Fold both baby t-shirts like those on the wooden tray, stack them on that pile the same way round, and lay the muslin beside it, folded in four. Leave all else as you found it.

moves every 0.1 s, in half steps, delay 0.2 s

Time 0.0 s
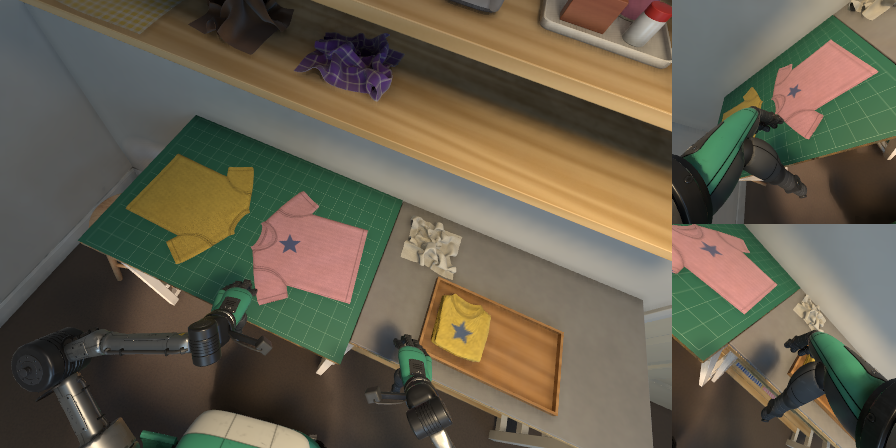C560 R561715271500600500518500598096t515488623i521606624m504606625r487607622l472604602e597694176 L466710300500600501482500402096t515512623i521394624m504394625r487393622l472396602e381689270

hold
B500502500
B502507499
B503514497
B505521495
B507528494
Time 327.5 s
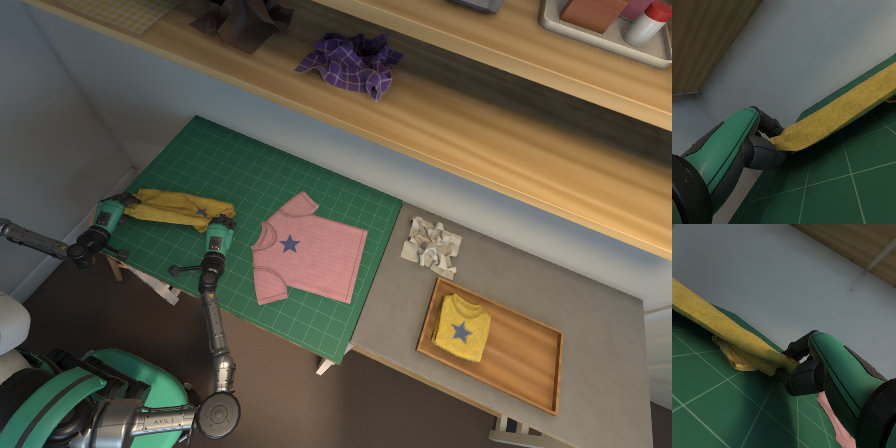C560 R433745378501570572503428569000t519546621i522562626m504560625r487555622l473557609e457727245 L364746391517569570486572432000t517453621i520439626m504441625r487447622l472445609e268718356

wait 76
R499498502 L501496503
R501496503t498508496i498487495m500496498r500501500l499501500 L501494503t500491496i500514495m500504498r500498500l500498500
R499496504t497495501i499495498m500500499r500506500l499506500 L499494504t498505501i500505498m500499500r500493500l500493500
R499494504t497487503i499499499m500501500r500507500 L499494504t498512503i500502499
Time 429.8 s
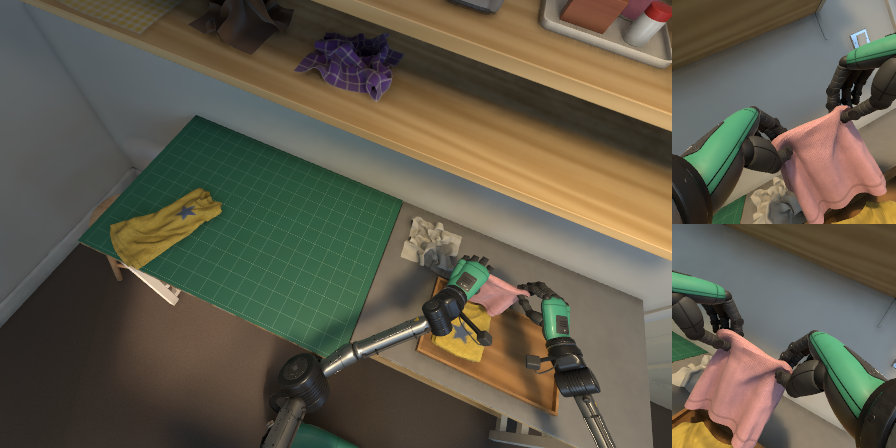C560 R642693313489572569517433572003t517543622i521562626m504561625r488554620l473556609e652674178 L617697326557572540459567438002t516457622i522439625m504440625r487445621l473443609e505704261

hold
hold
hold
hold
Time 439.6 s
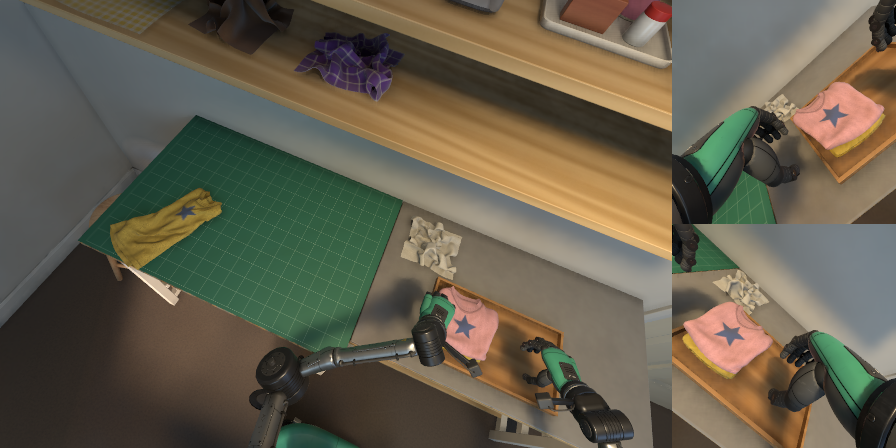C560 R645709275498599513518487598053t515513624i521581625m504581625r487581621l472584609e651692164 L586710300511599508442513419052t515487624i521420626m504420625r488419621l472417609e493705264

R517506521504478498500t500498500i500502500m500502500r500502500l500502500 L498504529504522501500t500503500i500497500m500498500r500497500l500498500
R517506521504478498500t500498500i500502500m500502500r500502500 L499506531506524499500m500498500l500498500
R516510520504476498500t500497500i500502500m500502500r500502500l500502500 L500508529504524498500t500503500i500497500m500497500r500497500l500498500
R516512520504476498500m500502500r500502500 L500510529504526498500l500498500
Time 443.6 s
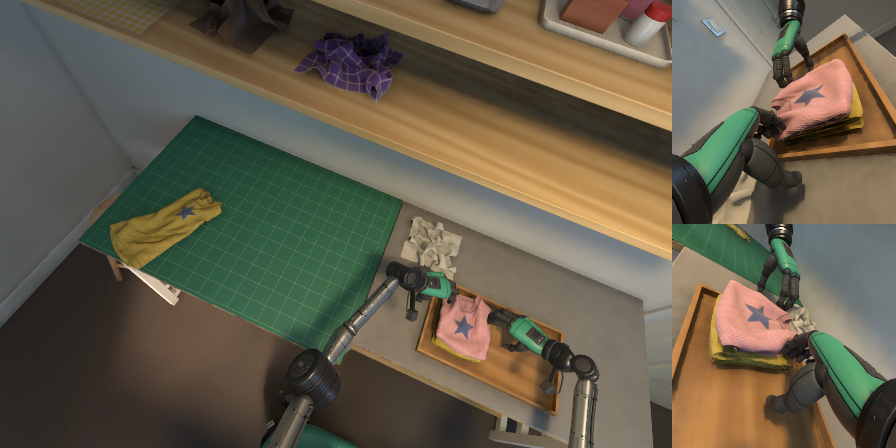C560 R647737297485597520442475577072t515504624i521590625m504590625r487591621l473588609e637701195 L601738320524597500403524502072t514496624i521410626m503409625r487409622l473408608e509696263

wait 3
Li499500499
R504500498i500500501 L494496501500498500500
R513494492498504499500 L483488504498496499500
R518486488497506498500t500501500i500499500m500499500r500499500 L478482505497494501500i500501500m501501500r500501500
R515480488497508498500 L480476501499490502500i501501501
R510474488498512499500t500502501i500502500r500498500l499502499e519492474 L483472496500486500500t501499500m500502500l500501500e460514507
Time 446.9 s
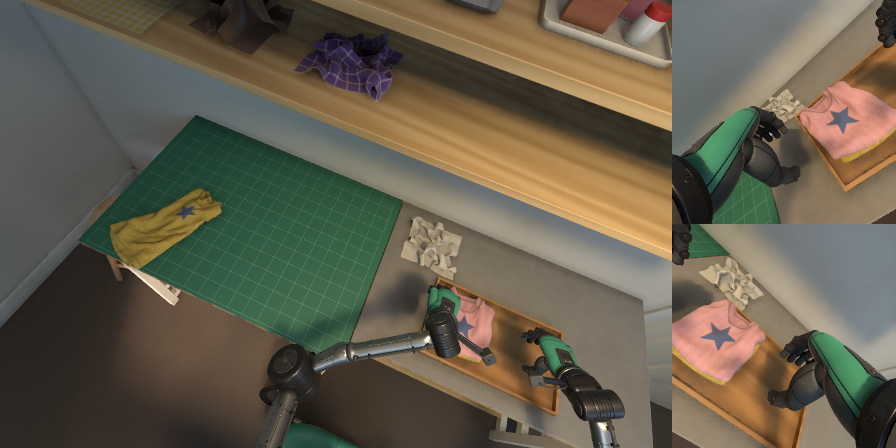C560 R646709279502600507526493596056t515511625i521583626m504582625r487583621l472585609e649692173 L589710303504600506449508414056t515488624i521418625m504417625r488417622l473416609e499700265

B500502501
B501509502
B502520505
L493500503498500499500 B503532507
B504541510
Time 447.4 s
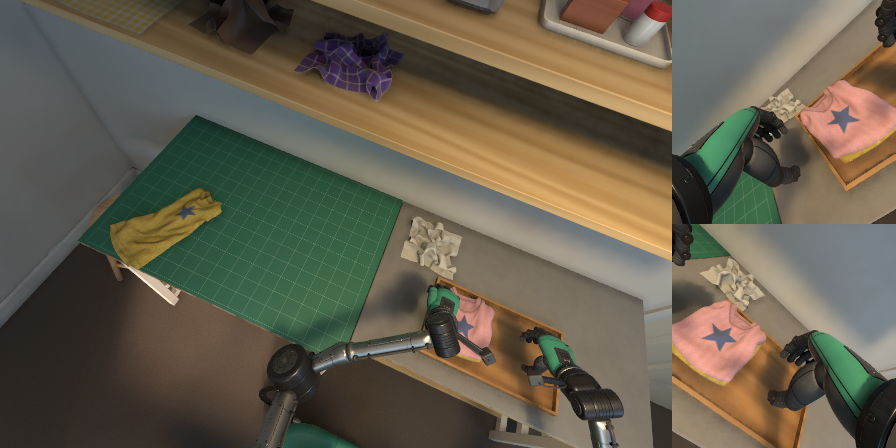C560 R645709280502600507525493596056t515511625i521583626m504582625r487583621l472585609e648692175 L588710304503600507449507414056t515488624i521418625m504418625r488417622l473416609e497700266

B505550511
B506557513
B506562514
B506566516
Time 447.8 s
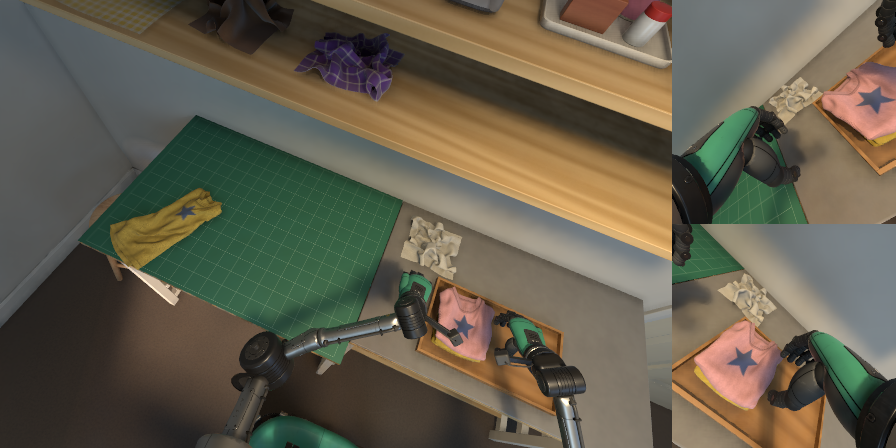C560 R626709291502600507523493597056t515511625i521583626m504582625r487583621l472585609e633692186 L569710314504600506452507413056t515488624i521418625m504418625r488417622l473416609e480700273

B506569516
B506569516
B506568516
L501498498 B506564516
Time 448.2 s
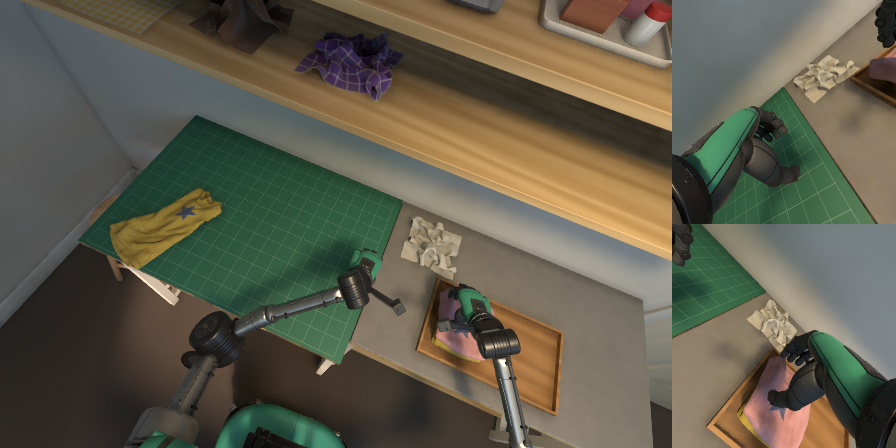C560 R596709309502600507518493598056t515511625i521583626m504582625r487583621l472585609e608692203 L538710328503600506455507411056t515488624i521418625m504418625r488417622l473416609e451700284

B506559514
B505552512
B504544510
R504500498 B503535508
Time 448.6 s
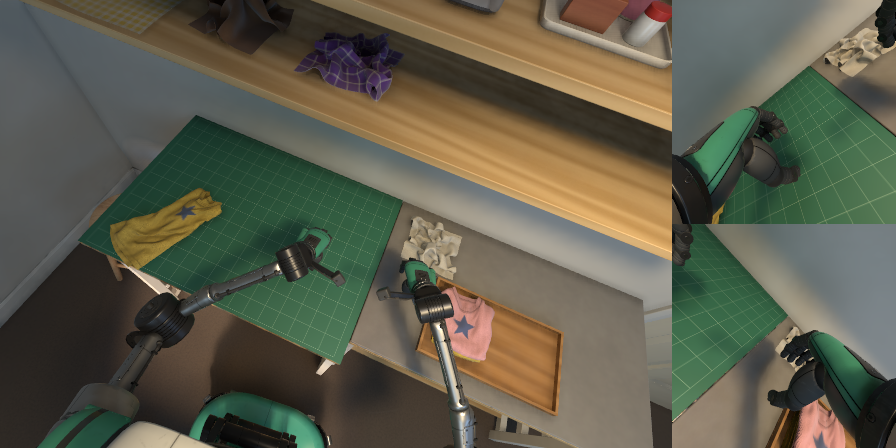C560 R565709325502600507514493599056t515511625i521583626m504582625r487583621l472585609e582692220 L506710342503600506460507409056t515488624i521418625m504418625r488417622l473416609e422700293

B502525506
B501513503
B502506503
B507508508
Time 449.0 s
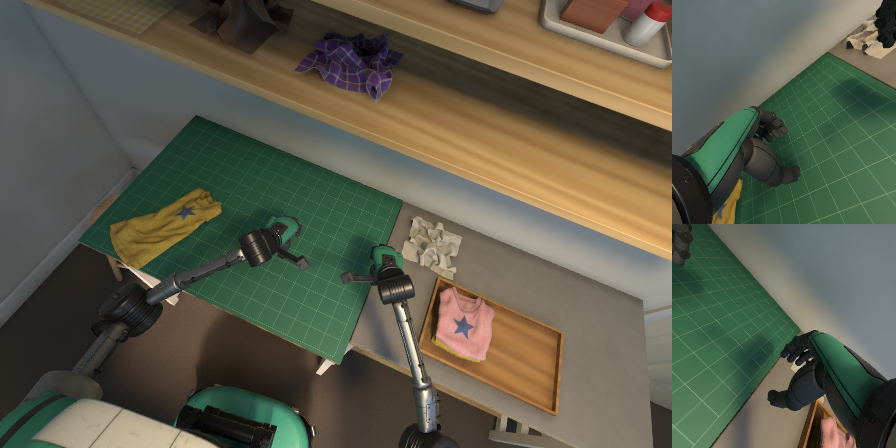C560 R547709333502600507512493599056t515511625i521583626m504582625r487583621l472585609e567692228 L488710348503600506462507408056t515488624i521418625m504418625r488417622l473416609e405700298

B513517516
B518527524
B524536531
B529542537
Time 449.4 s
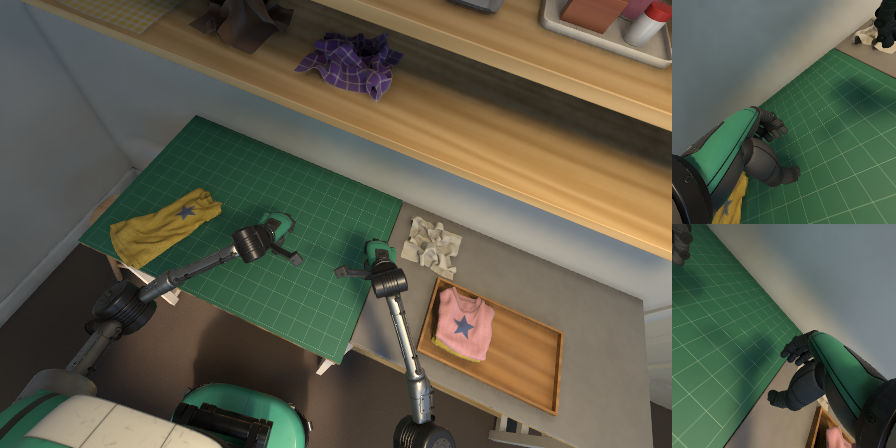C560 R543709338500600507509493599056t515511625i521583626m504582625r487583621l472585609e563692235 L483709352502600507464507407056t515488624i521418625m504418625r488417622l473416609e399699300

B532547541
B533551545
B534553546
B534553546
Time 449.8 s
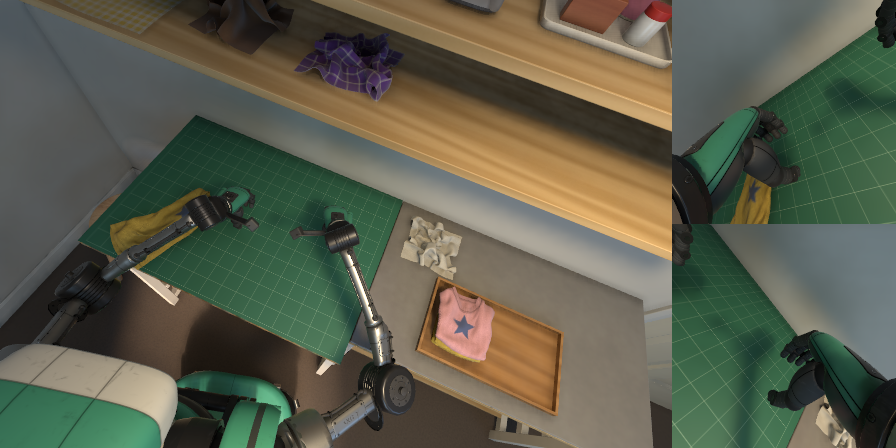C560 R513709364500600507499493600056t515511625i521583626m504582625r487583621l472585609e545692263 L452710371502600507474507404056t515488624i521418625m504418625r488417622l473416609e376700310

B533551544
B531546541
B527540536
B522532529
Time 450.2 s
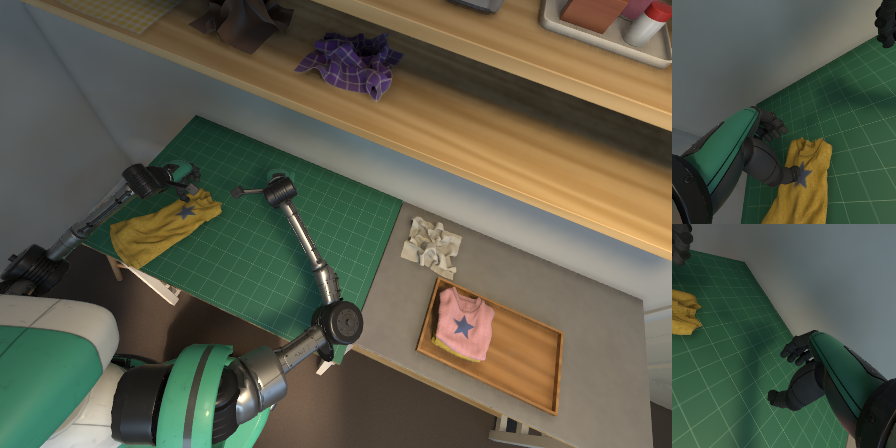C560 R472709390500600507485493599056t515511625i521583626m504582625r487583621l472585609e518692294 L411710390501600507487507401056t515488624i521418625m504418625r488417622l473416609e344700319

Ri500499500 B517524521
B511515513
hold
hold
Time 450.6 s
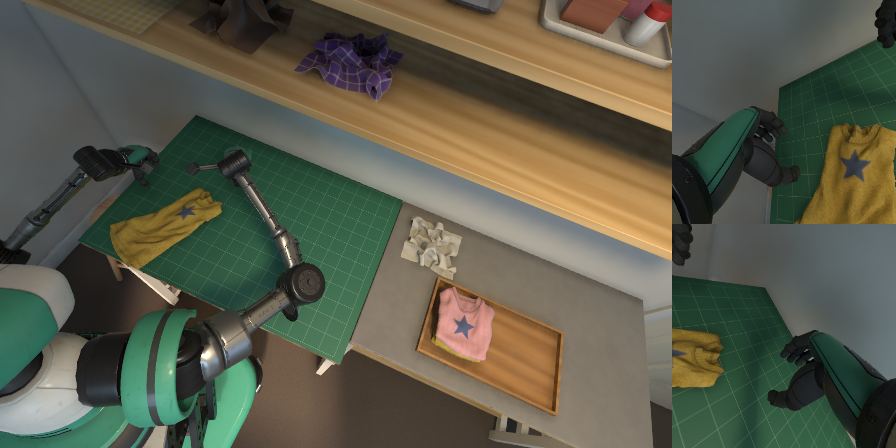C560 R444709405499600507477494597056t515511625i521583626m504582625r487583621l472585609e499692313 L383710399501600507496507400056t515488624i521418625m504418625r488417622l473416609e323700323

hold
hold
hold
hold
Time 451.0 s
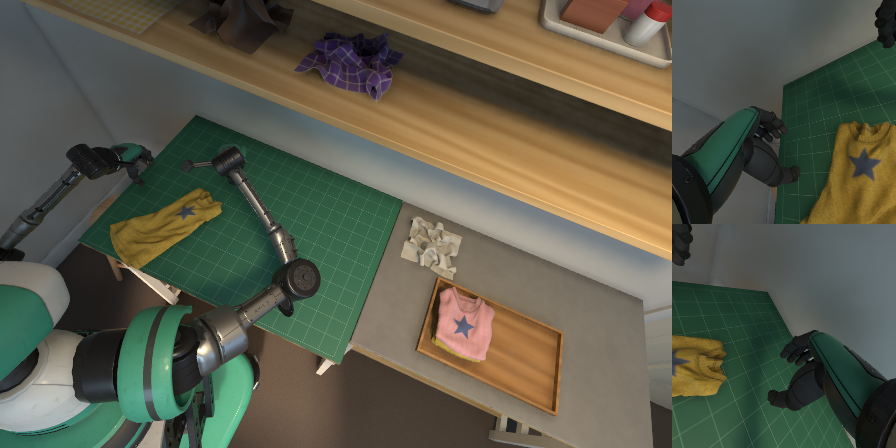C560 R442709406499600507476493597056t515511625i521582626m504582625r487583621l472585609e496692315 L381709400501600507497507400056t515488624i521418625m504418625r488417622l473416609e321700323

hold
hold
R496504499500498500500r500499500l500499500 L499504494500496500500i500501500
R487508501500494500500 L495510490500492500500r500501500
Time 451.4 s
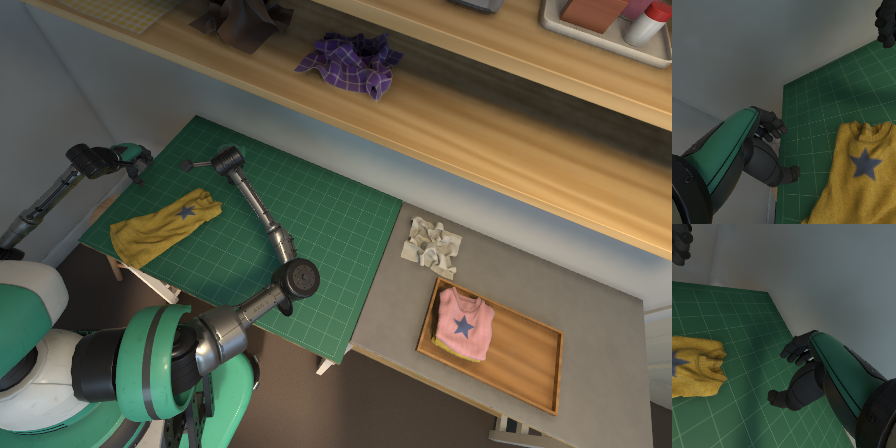C560 R442709406499600507476493597056t515511625i521582626m504582625r487583621l472585609e496692315 L381710400501600507497507400056t515488624i521418625m504418625r488417622l473416609e321700323

R484512502498492499500t500501500m500499500 L490514486498488499500m500501500
R483512501498492499500t500500499r500499500 L491512485497488501500t500499500l500501500e489500498
R480514501498492499500t500505500i500497500m500499500 L492514483499486502500e488500497
R480516501499490502500t500501500i501500500l500499500 L491516480499484502500
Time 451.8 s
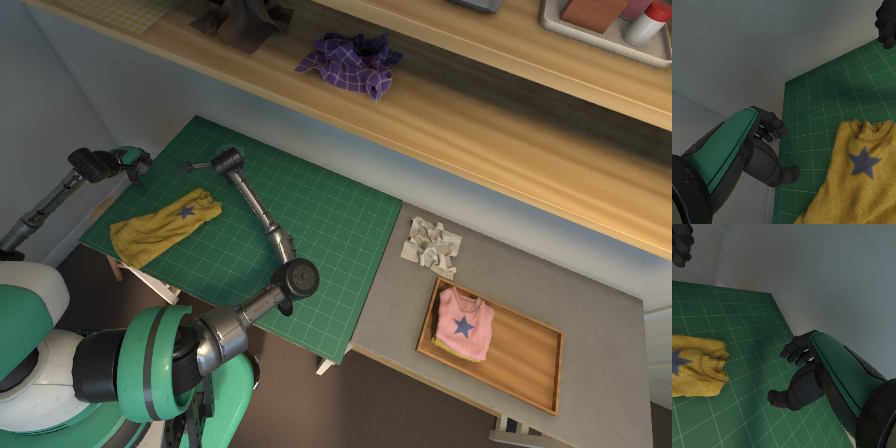C560 R440710406499600506473494596056t515511625i521582626m504582625r487582621l472584609e496693316 L380711398501600507502507400056t515488624i521418625m504418625r488418622l473416609e320701322

R479516503499488502500i500499500 L490520479497484501500
R477518502498488499500m500499500 L488520478498482499500t500499500r500501500
R475518503498488499500 L486522477498480499500i500501500m500501500
R475520503500488500500r500499500 L486522477497480501500
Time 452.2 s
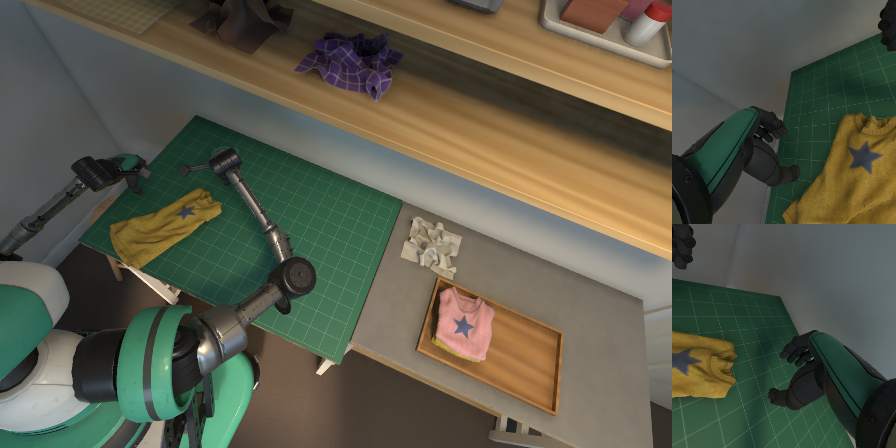C560 R436714407498600505466495594052t515514624i521581626m504581625r487582621l473583609e494694317 L378715394499600506513506401055t515488624i521418625m504418625r488418622l473417609e318702321

R473520501500486500500 L487522475497480501500
R472520503498486499500t500501500l500499500 L487522475497480501500r500501500l499501500
R472520503498486499500 L487524475497480501500i500501500m500501500
R472522503498486499500r500499500 L486524474497478501500t500499500
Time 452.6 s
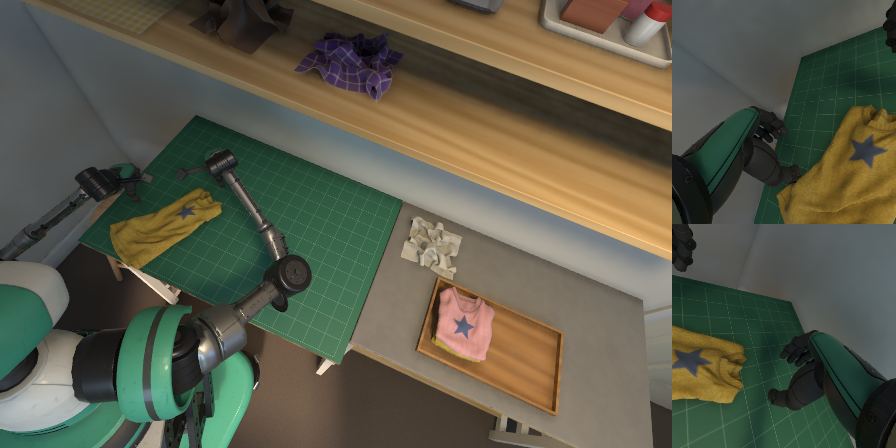C560 R430718407499600504457496590052t515513624i521581626m504581625r487581621l473583609e491696319 L375720389499600505527505404053t515487624i521419625m504419625r488419622l473417609e317706319

R472522503498486499500i500499500m500499500 L486524474498478499500
R472522503498486499500 L486524474498478499500
R473520501499488502500 L487522475497480501500
R473520501499488502500 L487522475497480501500r500501500l500501500
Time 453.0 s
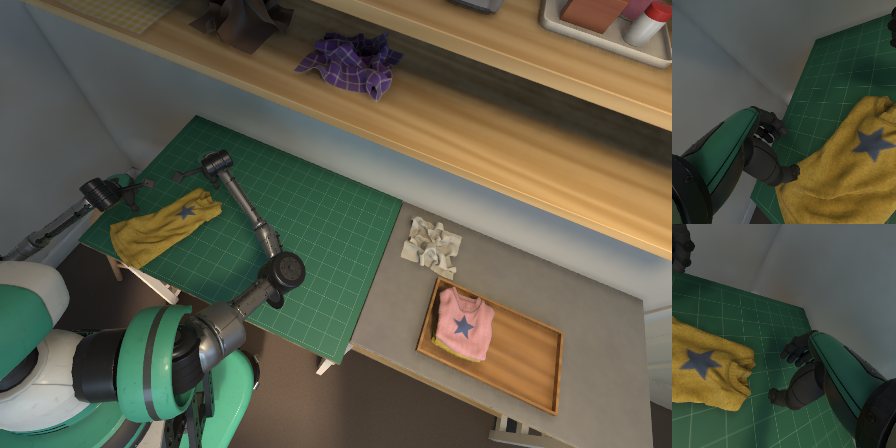C560 R424723408499600502448498585051t515514624i521580626m504580625r488580622l473582609e487698321 L372725384499600503542503409052t515486624i521420625m504420625r488419622l472418609e317710317

R475520503498488499500 L489522476497482501500i500501500m500501500
R476518504498488499500r500499500l500499500 L488520478498482499500e488498497
R477516502500488500500t500501500i500499500m500499500 L491518480498484499500t500495500i500503500m500501500e467466514
R478516500500488500500t500501500 L489518481498484499500t500499500i500501500e456442524
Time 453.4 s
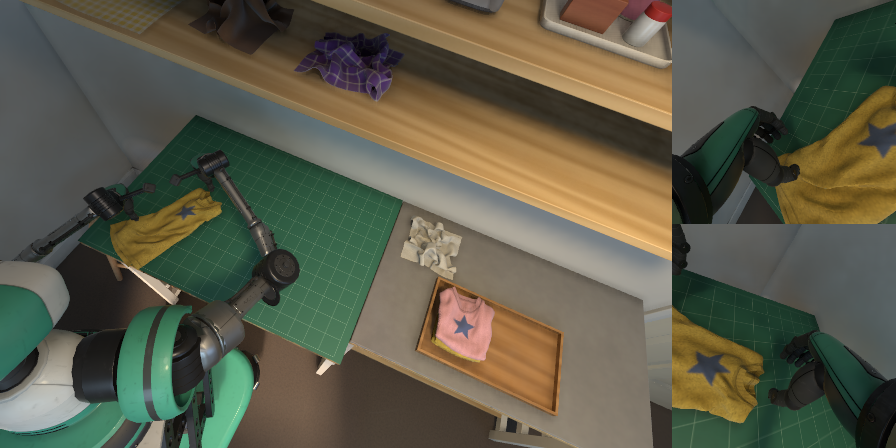C560 R419727409499600501440499580051t515514624i521580626m504580625r488580622l473582609e483700323 L370730378499600502555502416051t515486624i521420625m504420625r488420622l472418609e317713314

R480516501498490499500t500505500i500497500m500498500 L486516481497484501500e465452518
R482512502498492499500t500501500i500499500m500499500 L488514482497486501500t500501500r500501500e480470509
R484512502500494500500 L493512486498488499500e487480506
R487510501500494500500 L494510487498490499500e490480505
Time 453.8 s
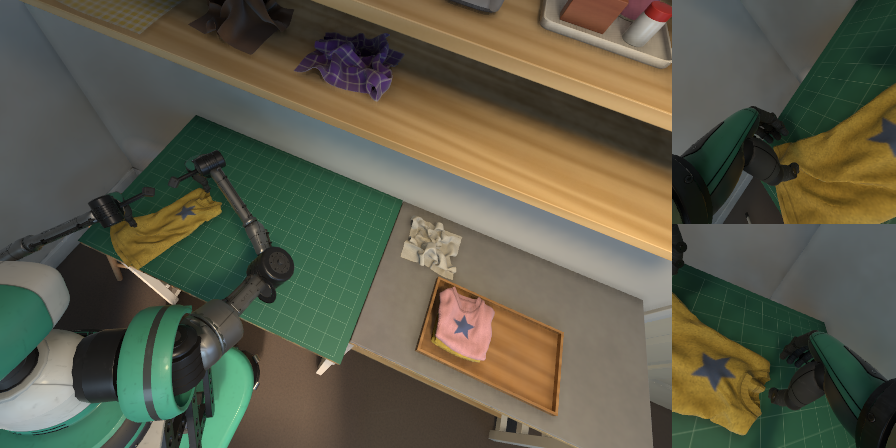C560 R414731409500600500433499575048t515515624i521579626m504579625r488579622l473581609e480701325 L368734374499600501564501423048t515484624i521422625m504421625r488420622l472419609e310705317

R493506500500496500500 L495506492498494499500e493488503
hold
hold
hold
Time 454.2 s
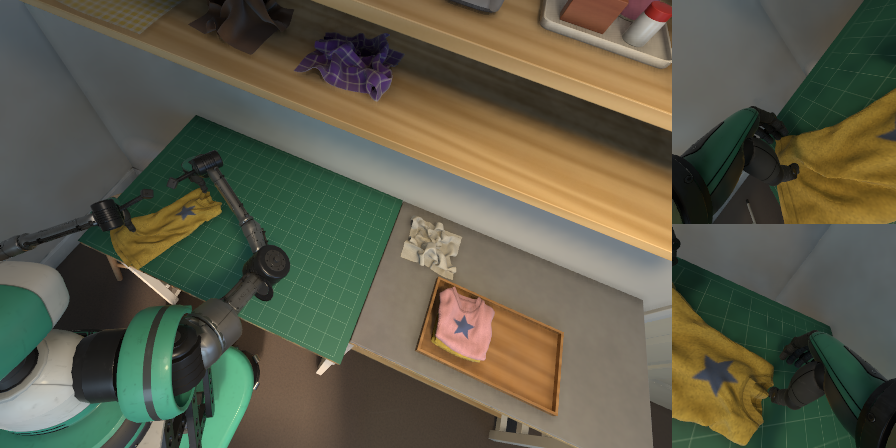C560 R411733410500600500430500572047t515516624i521578626m504578625r488579622l473581609e477701326 L366736372500600501570501428049t515485624i521422625m504421625r488421622l472418609e308701318

R493502500499500497500t500502500i500498500m500498500r500497500l500498500 L496500495500506500500
R484506499498500496500t500505500i500497500r500495500l500495500 L491502492500512500500
R474510500496500495500t500502500m500498500r500498500l500499500 L486508489500514500500
R473512501494500494500t500503500i500497500m500498500r500496500l500496500 L484510487500516500500
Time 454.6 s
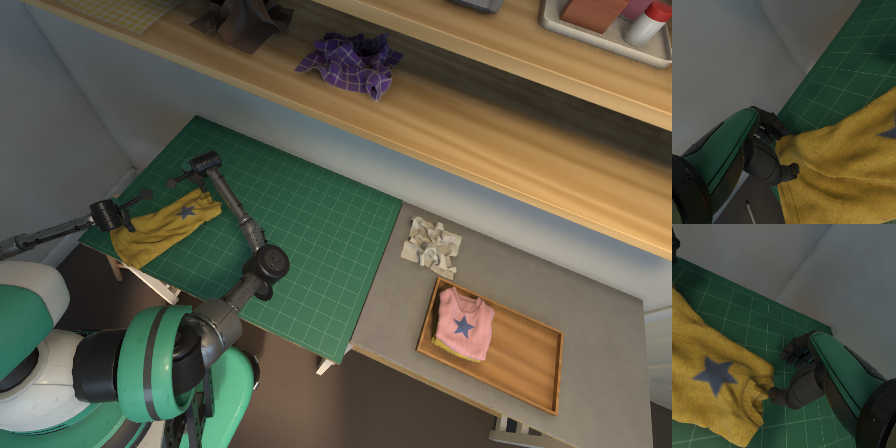C560 R410733410501600500430501572046t515516624i521577626m504577625r488578622l473580609e477701326 L366736371500600500568500426049t515485624i521422625m504421625r488421622l472419609e307701318

R476516501496500495500t501511498i500493499m500496499 L484514487500516500500
R483520501496500495500t500501500i500498500m500499500 L488518490498516499500
R488524500t500509498i500494499m500497499 L491520492498512499500
R493526500497500498500t499496501i500502500m500499500 L493520493500508500500
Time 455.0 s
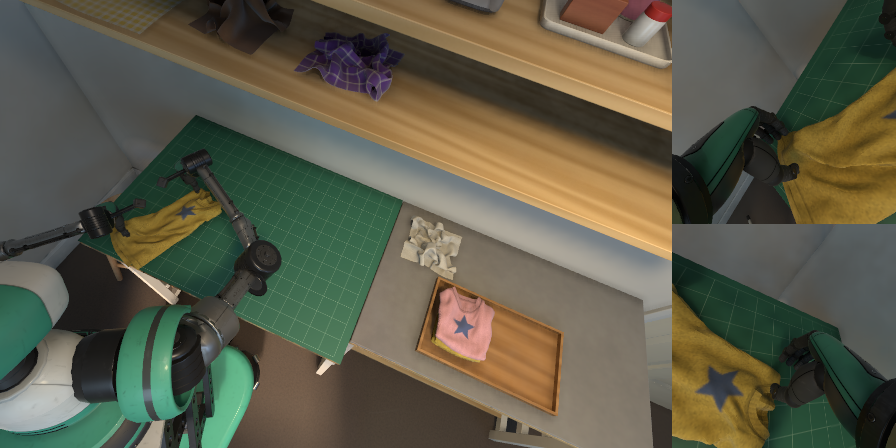C560 R405736410504600496430506572033t516524624i521571625m504574625r488574622l473576609e472701329 L363739369500600500559500419049t515485624i521422625m504421625r488421622l472418609e301702314

R496526499 L496524495500506500500
R498526499 L498526496
R500524500 L497524498
R500520500 L498518499
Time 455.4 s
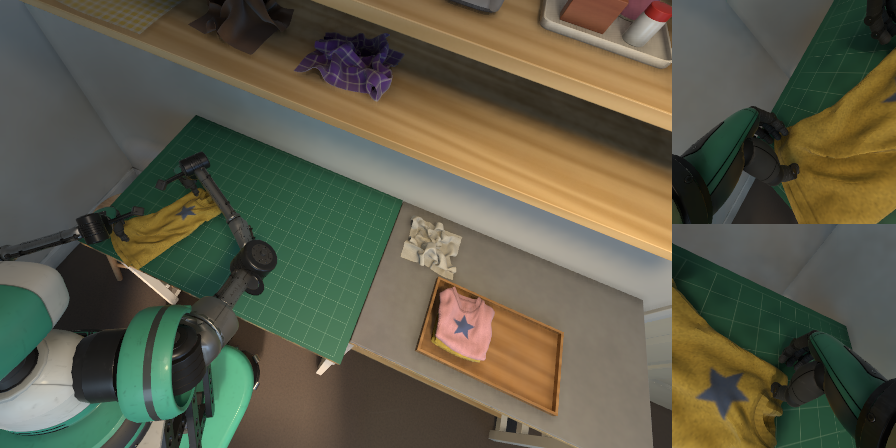C560 R404742410506600494430508571035t515522624i521572625m504573625r488573622l473575609e469702330 L361744368500600499554499416049t515485624i521422625m504421625r488421622l472418609e297703311

R500510500 L500512500
L500504500
hold
hold
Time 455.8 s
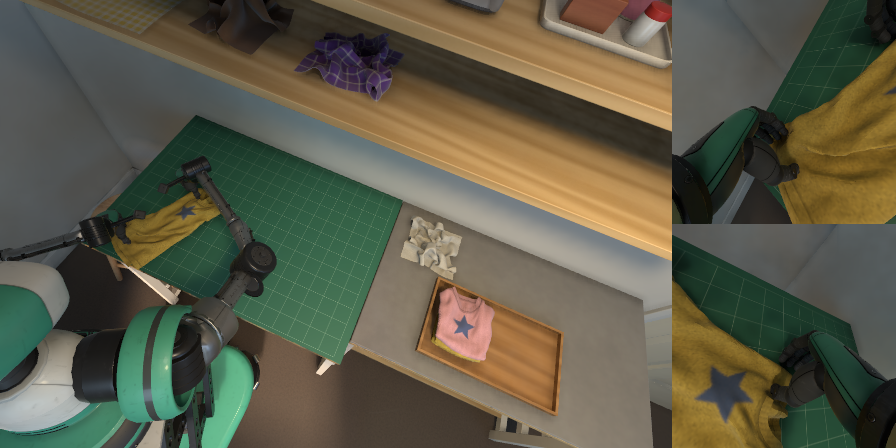C560 R404745410506600494430508571036t515521624i521573625m504573625r488573622l473575609e469704329 L361747367500600499554499416049t515485624i521422625m504421625r488421622l472419609e297704310

hold
R501502498 L500500500
R501504498 L500502500
R500504500 L500504500
R500504500 L501504498
R500504500 L501504498
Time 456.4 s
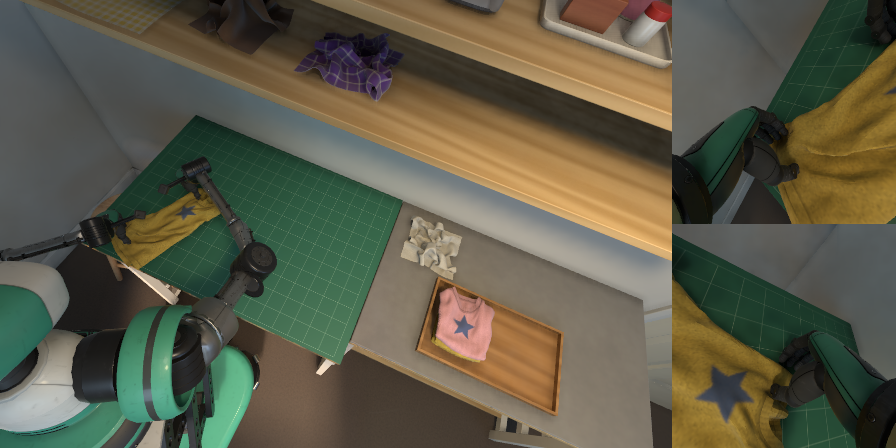C560 R404746410506600494430508571036t515521624i521573625m504573625r488573622l473575609e469704329 L361747367500600499554500416049t515485624i521422625m504421625r488421622l472419609e297705310

R501506498 L500504500
R501506498 L500504500
R501508498498500499500
Rt501502499r500497500l500496500 L501504498t500496500i500502500m500501500r500504500l500505500
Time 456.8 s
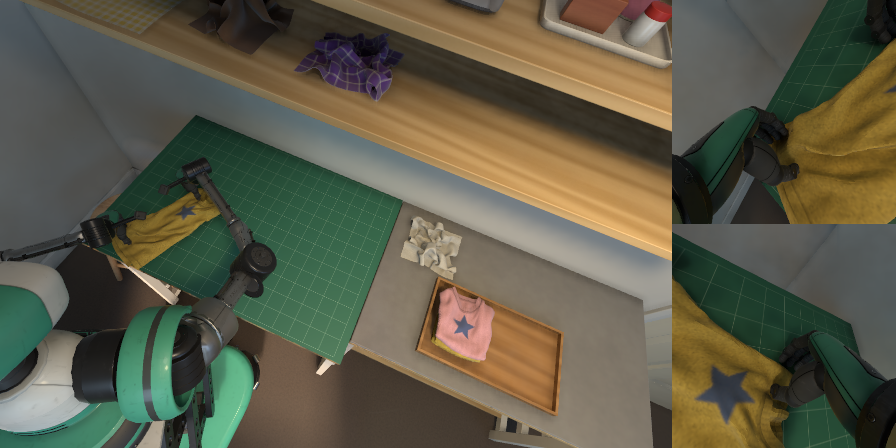C560 R404747410506600495430508571036t515521624i521573625m504573625r488573622l473575609e469704329 L361748367500600500554500416049t515485624i521422625m504421625r488421622l472418609e297705310

Rt501508499i500498500m500499500r500495500l500495500 L502504497t501487498i500507499m500503499r500506500l500506500
R502506497t501514497i500494499m500497499 L503504495t501478496i500512499m500506499
R505506496t502521495i500490498m500495499 L503504495t502476494i500514498m500508499r500504500l500504500
R505506496t501517495i500489498m500495499r500498500l500498500 L503504495t501481495i500512498m500508499r500504500l500505500
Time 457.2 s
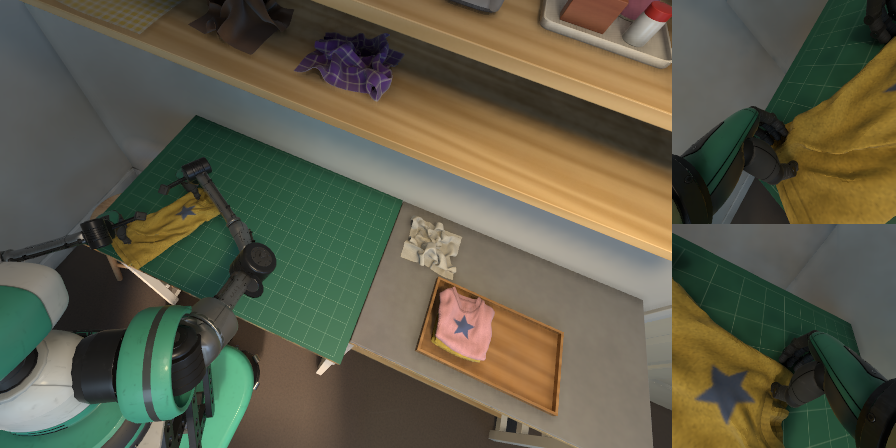C560 R404747410506600494430508571032t515525624i521572625m504572625r488570622l473572609e469704329 L361748367500600500554500416039t516477624i521425625m504423625r488425622l472423609e297705310

R505504496500500500500t501516495i500490498m500494499r500497500l500497500 L503504495t500491498m500507500r500506500l500507500
Ri500493499m500494500r500496500l500496500 L503502495t500499501m500505500r500507500l500507500
R502502497t501505499l500496500 L503502495t499505503i500501501m500503501r500506500l500506500
R502504497t500505499i500494499m500496500r500496500l500496500 L503502495t499506503i500500501l500503500
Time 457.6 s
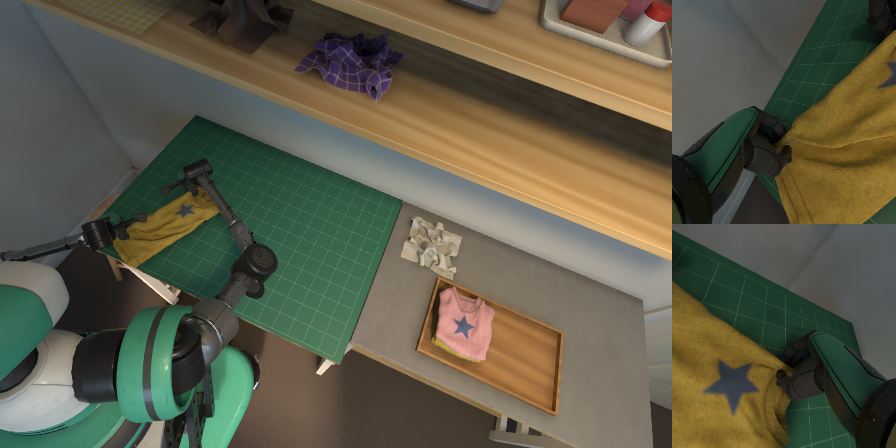C560 R405747409506600494430508571004t517544619i521562623m504566623r488566622l473569609e469705328 L362749366500600500554500416007t517457619i521438623m504432624r488431622l472430609e297705310

R504504498500500500500t500503500i500495500l500496500 L503504495t499509503i500497501m500500501r500499500l500499500
R505504496t500502500r500496500 L503504495t499509503i500496501m500498501r500499500l500499500
R505506496500500500500t500500501i500496500m500498500l500497500 L503504495t499510502i500496501m500500501r500498500l500497500
Rt500502500i500495499m500497500r500497500l500497500 L503504495t500504501i500496501m500498501r500502500l500502500
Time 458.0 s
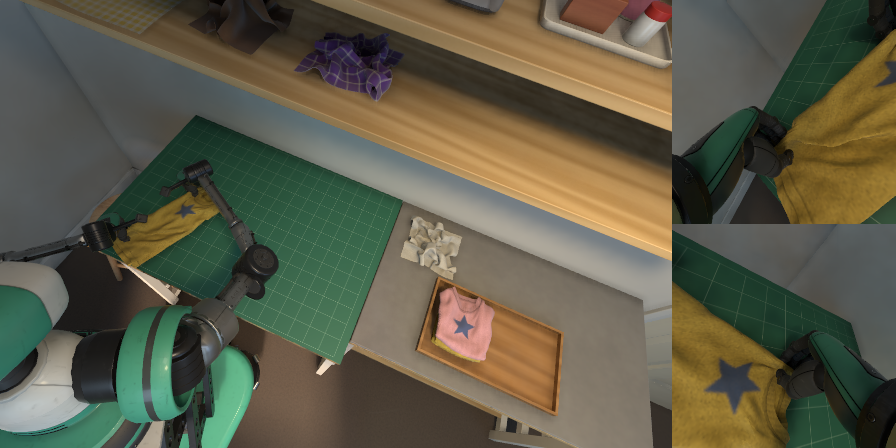C560 R405747409505600495430507572003t517544620i521562624m504563624r488562622l473564609e470705328 L362748366500600500554500416014t516464622i521437624m504434624r488435622l472433609e298706310

R505506496500500500500t499501500i500496499 L503504495t501494499i500501500m500501500r500503500
Rt500505498i500493498m500496499r500498500l499498500 L504506493t502484496i500506499m500504499
R505506496500500500500t500503499i500494498r500498500 L504504493t502477492i500511497m500507498
Rt500510496i499490497m500495498l500499500 L503504495t502481492i500510497r500501500l500501500
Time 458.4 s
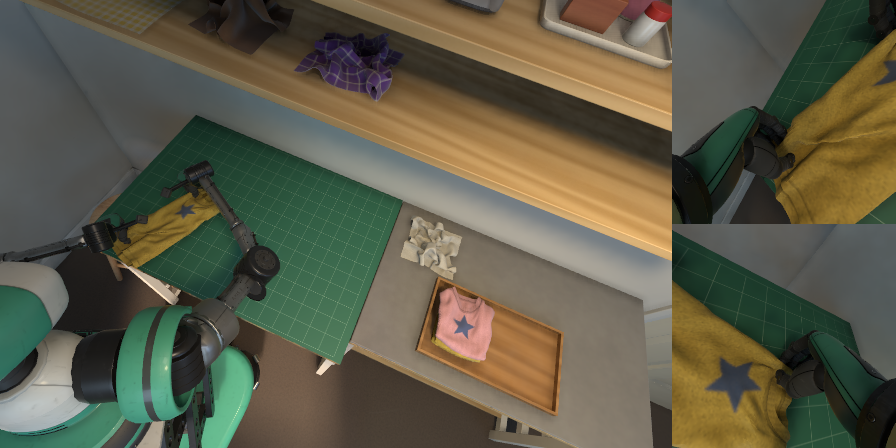C560 R405747408504600496431506572003t517544621i521561625m504561625r488559622l473561609e471705327 L363748365500600500554500416018t515466623i521435625m504432625r488436622l472434609e298706310

R505506496500500500500t501512495i499489496 L503502495t501488495i499508498m500504499r500502500l500502500
R505506496t501513494m500495498 L503502495
R505506496500500500500t501514494i500488496l500499500 L503504495m500504500l500502500
Rm500494498 Lt502489495i500509497m500504499r500502500l500502500
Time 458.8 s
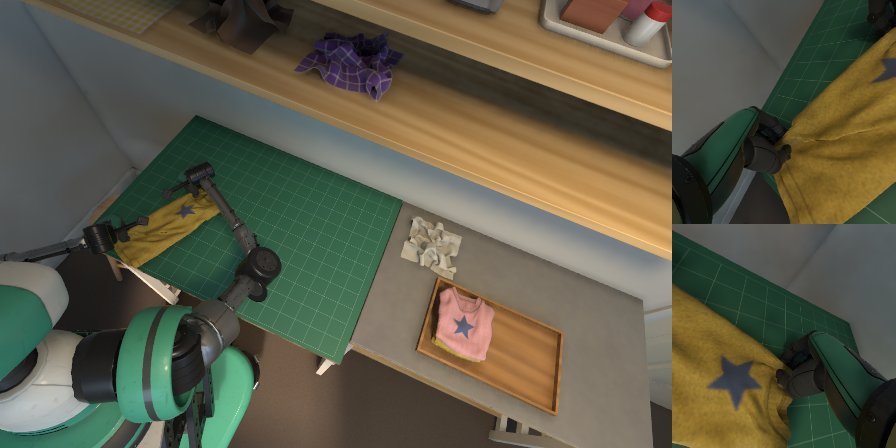C560 R406747408504600496430505572001t517544621i520561625m504560624r488557622l473559609e472706326 L363748364500600500554500416001t516454620i521439624m504437623r488438622l472436609e298706310

R504506498500500500500r500499500 L502504494i500510497m500504499l500502500
R502506497502500501500i499487496l500499500 Lt502488495m500504499
Rt501514494
Rm501494498r500499500 Li500510497r500501500l500501500
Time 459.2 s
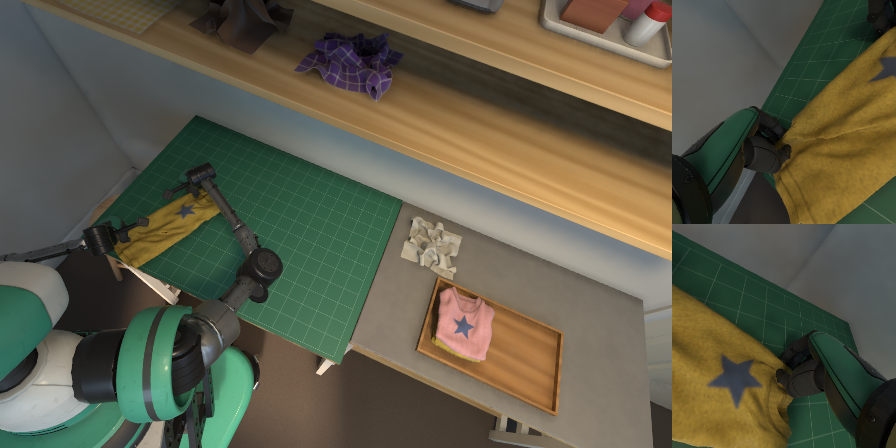C560 R406747408503600497431504572001t517545621i521561625m503560625r488557622l473559609e473706326 L364748363500600500554500416000t516454620i521439624m504438624r488440622l472438609e298706310

Rl500499500 Li500511497m501505499l500502500
R503508499i500486495m501493497r500499500 Lt501487494r500501500
Rt501515493 Lr500501500
Lt501486494i499512496m500505498r500501500
hold
Lr500501500
Ll500501500
hold
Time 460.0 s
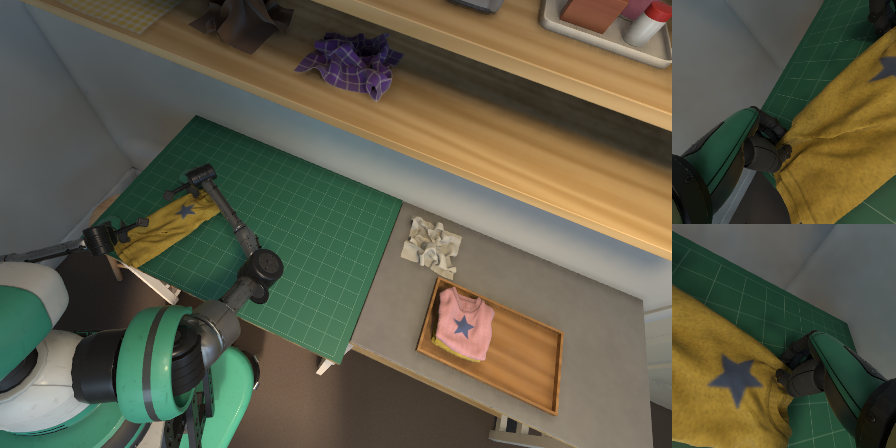C560 R406747408502600498431503572001t517545621i521561625m504560625r488556622l473557609e473706325 L364748363500600500554500416000t516454621i521439625m504439624r488443622l472440609e298706310

R504504498 L500502500
R504496498 L500494500499498502500
R503486499500500500500 L498484499500496500500
R503476502502500501500 L498474499500494500500t501486493m500505498
R503468502 L499468497500494500500
R501466503502498501500 L499466497500494500500
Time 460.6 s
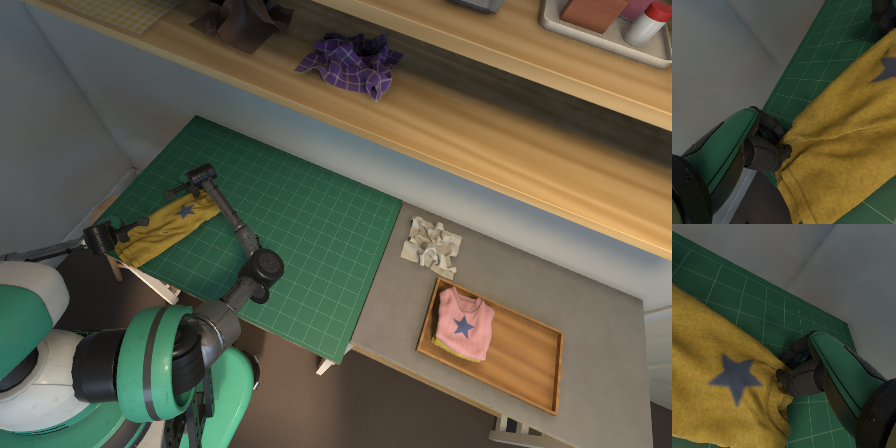C560 R407746407502600498431503572001t517545621i521561625m504560625r488556622l473557609e474706325 L364747363500600500555500416000t516454621i521439625m504439624r488443622l472441609e299706310

R501466503 L498466499500494500500
R502470501502500501500 L498468499499494502500
R503474502 L499472497499494502500e504486512
R502478501 L499478497e500482512
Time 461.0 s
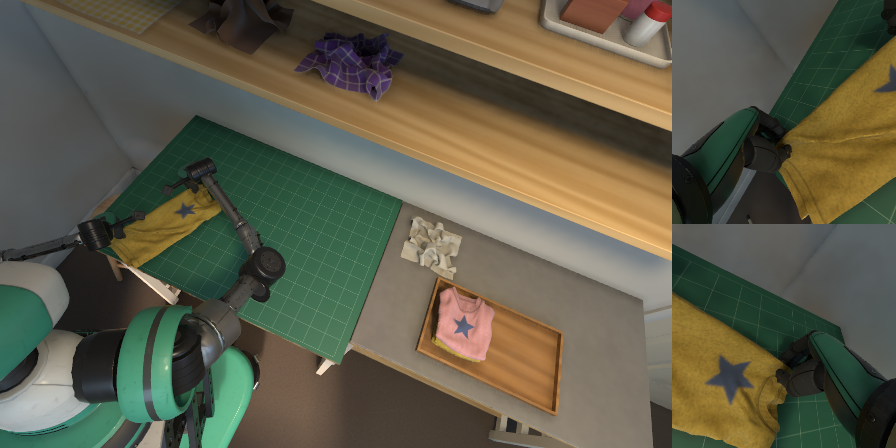C560 R407739408502600499430502571001t517545621i521561625m504560625r488556622l473557609e475704326 L363740362500600500559500419000t516454621i521439625m504440624r488443622l472441609e300705312

R502482501 L498484499500496500500e497484508
hold
R500498500501500503500
L500500500
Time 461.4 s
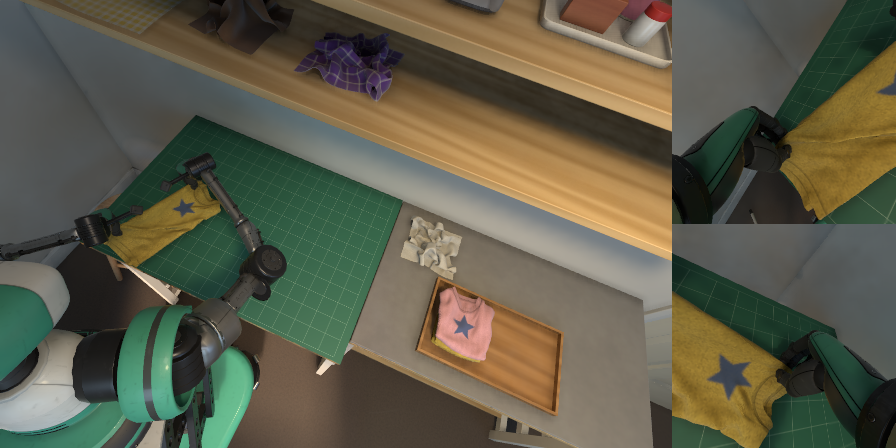C560 R407735408501600499430501572001t517545621i521561625m504560625r488556622l473557609e475702327 L363735362500600500561500421000t516454621i521439625m504440624r488443622l472441609e300702314

R500500500500500500500
hold
hold
hold
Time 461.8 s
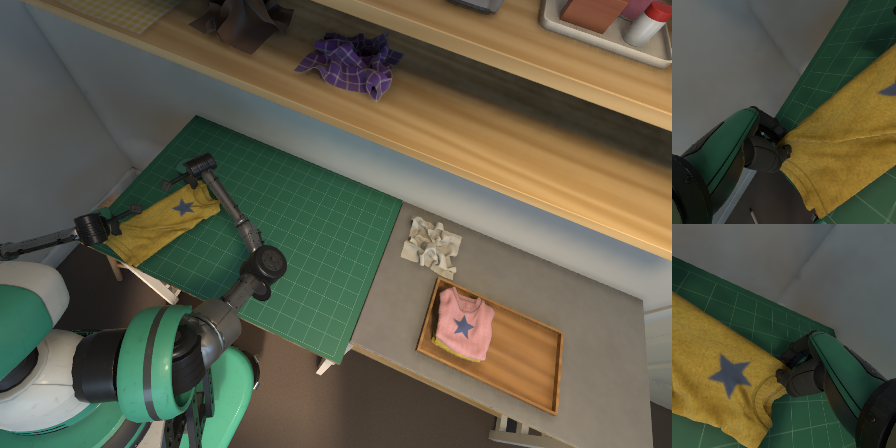C560 R407734408500600500430500572001t517545621i521561625m504560625r488555622l473557609e475703327 L363735362500600500562500421000t516454621i521439625m504440624r488443622l472441609e300701314

R503492502 L503492499r500501500e498488506
R508484503502500501500 L504484501e500476512
R509480504503500502500 L506480502e500470514
R509480504502500504500 L507480500502498501500e500468514
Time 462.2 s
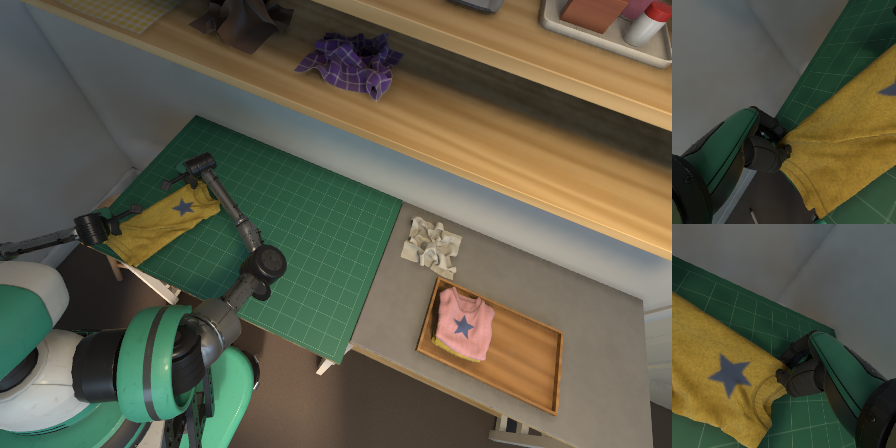C560 R407734409501600500430501571001t517545621i521561625m504560625r488555622l473557609e475702327 L363735362500600500562500421000t516454621i521439625m504440624r488443622l472441609e300701314

R509478504502500504500 L506476502e502466516
R511474505 L506474502e502464516
R510472507503498502500 L506472502502500501500e502464516
R510470507503498502500 L508472503e505464515
